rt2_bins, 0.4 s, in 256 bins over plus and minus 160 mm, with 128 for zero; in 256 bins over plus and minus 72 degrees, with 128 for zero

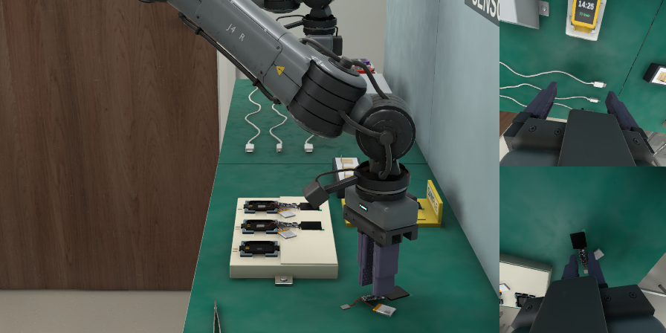R 496 -541 30, 0 0 -100, 46 -89 0, 21. L 451 104 109, 0 0 -100, 0 -100 0, 94. Base. Camera 366 -1435 521, -3 94 -35, 100 3 -1

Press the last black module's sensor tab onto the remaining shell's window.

0 129 128 123 128 128 128 198 128 128 128 128 128 128 0 128 128 128
